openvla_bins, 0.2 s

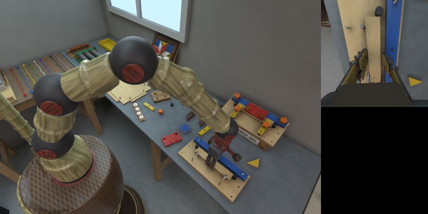R 256 263 822, 6 67 74, 73 -54 42, 41. Base. Camera 820, -1 -70 -71

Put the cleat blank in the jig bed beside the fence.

126 127 124 145 141 115 80 128 128 128
